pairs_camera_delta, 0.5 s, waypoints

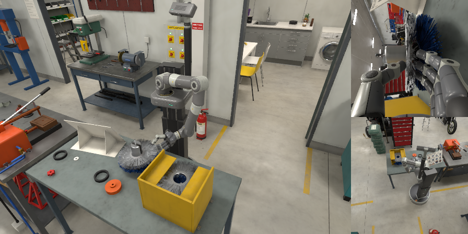R -160 211 1642, -91 38 -14, 23 77 59, 20, tips 0 -20 173, 30 24 180, 0 23 179, -30 23 179. Base. Camera 1192, -4 -83 -55

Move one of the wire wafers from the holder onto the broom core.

position x=+23 y=-5 z=+4 rotation rx=+0.1 ry=+0.0 rz=-0.2 grip=+90 thumb thumb_x=+0 thumb_y=-46 thumb_z=+3 index index_x=+0 index_y=+36 index_z=-1 middle middle_x=+0 middle_y=+52 middle_z=-4 ring ring_x=+0 ring_y=+51 ring_z=-5 | base forward=+0 left=+0 turn_left=+0.0
